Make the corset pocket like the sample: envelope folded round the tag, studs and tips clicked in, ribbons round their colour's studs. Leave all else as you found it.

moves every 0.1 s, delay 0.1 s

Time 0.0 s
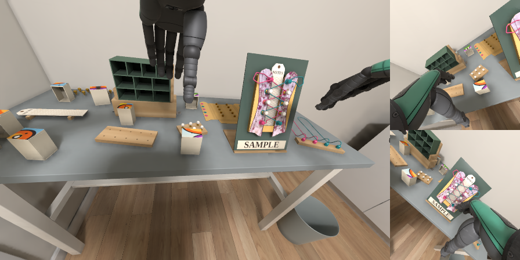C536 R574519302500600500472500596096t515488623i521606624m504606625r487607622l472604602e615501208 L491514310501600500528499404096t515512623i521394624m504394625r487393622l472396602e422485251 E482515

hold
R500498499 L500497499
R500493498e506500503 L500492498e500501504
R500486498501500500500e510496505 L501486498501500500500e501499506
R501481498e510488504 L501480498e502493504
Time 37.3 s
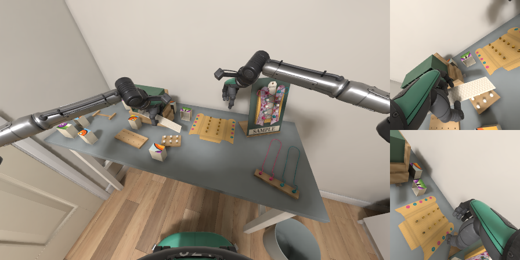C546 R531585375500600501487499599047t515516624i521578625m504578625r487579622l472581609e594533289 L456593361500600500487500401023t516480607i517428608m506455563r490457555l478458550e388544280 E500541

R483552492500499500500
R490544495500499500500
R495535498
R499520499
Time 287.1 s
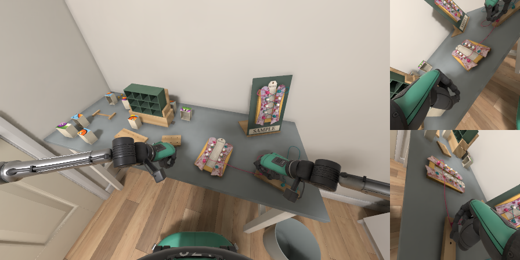C546 R566623313506599510444495582000t517537606i519555607m507544569r490542560l479540554e624533233 L471612315500600500439500421000t514459623i519448625m506456568r490458560l478460554e378547265 E500541

Rm499500502
Rt500498500m499500502r500500502l500500502
Rm500500502r500500502l500500501
Rm500500502
Rm500500502r500499501
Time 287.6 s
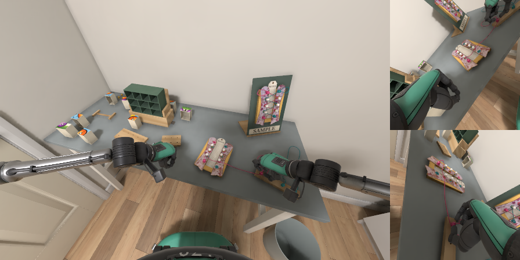C546 R566623313506599510444495582006t517532606i518562608m506543573r490541565l479539559e624533233 L471612315500600500439500421000t514459623i519448625m506456568r490458560l478460554e378547265 E500541

Rm500500502r500499501
R500500501r500499501
R500500502
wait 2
R500500500
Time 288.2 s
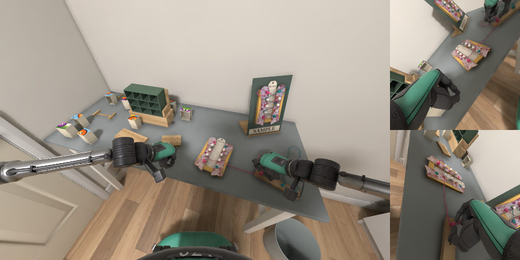C546 R566624314506599510444495582006t517532606i518562608m506543574r490540566l479539559e624534234 L471612315500600500439500421000t514459623i519448625m506456568r490458560l478460554e378547265 E500541

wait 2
Rt500505500i500495500
hold
Ri500495500
Ri500495500
Ri500495500
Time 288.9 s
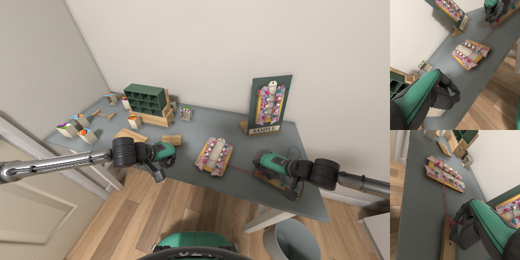C546 R566624314506599510444495582000t517537606i518556608m506543574r490540566l479539559e624534234 L471612315500600500439500421000t514459623i519448625m506456568r490458560l478460554e378547265 E500541

Rt500501500i501495500
Rt500502500
Rt501500499i501498499
Rt501502497i501497497m500500498r500501498l500501498
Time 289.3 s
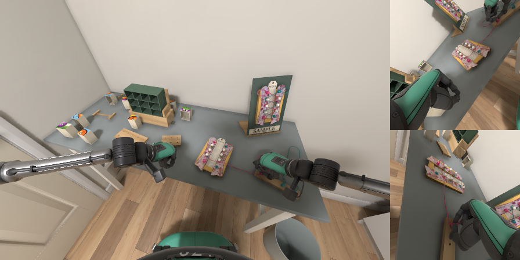C546 R566623314506599510444495582000t517538606i519553608m506543574r490540566l479539559e624534234 L471612315500600500439500421000t514459623i519448625m506456568r490458560l478460554e378547265 E500541

Rt501504498i501495497m500500497r500500497l501500497
Ri500496498m500500497r500500497l501500497
Rm500500497r500500497l500500498
Rt500504498i500496498m500500497r500500497l500500498
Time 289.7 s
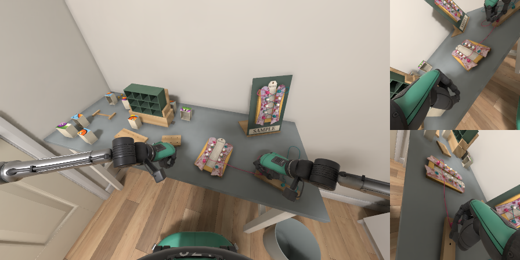C546 R566624314506599510444495582000t518539606i519551607m506544570r490540562l479539556e624534234 L471612315500600500439500421000t514459623i519448625m506456568r490458560l478460554e378547265 E500541

Rt500502499i500497499m500500497r500500497l500501498
Ri500498499m500500497r500501498 Lt501496499
Rl500501499
hold
Lt501497499
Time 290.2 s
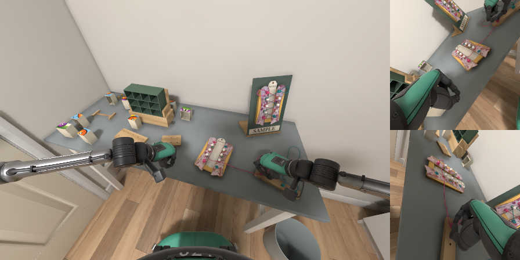C546 R566624314506599510444495582000t518538606i519551607m507544566r490541559l478540554e624534234 L471612315500600500439500421000t514458623i519448626m506456568r490458560l478460554e378547265 E500541

hold
Rt500501499i500499499m500500501r500500501
Rt500498500i500504500m500500502r500500502l500500502
Rt500495501i499509501m500500505r500499504l500500503
Rt500494501i499510501r500499505l500500503
Rm500501504r500500504
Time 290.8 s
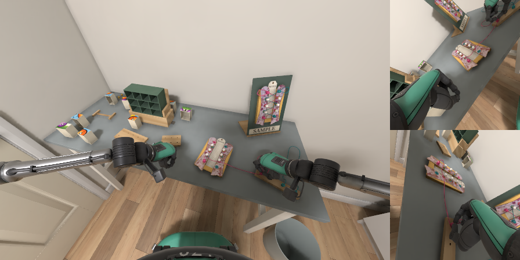C546 R566624314506599510444495582000t518535606i519557608m507543570r490540563l478540556e624534234 L471612315500600500439500421000t514459623i519448626m506456568r490458560l478460554e378547265 E500541

Rm500500502r500500502l500500502
Rm500500503r500500501 Li500503499
hold
Rl501499501
R501500501
hold
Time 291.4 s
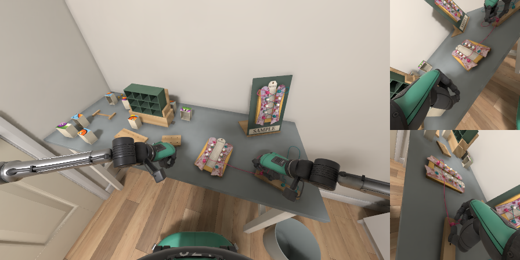C546 R566624314506599510444495582006t518532606i518562608m507544575r490540566l479540559e624534234 L471612315500600500439500421000t514459623i518448626m506456568r490458560l478460554e378547265 E500541

R501500501
hold
R500500500
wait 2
Rt500505500i500495500
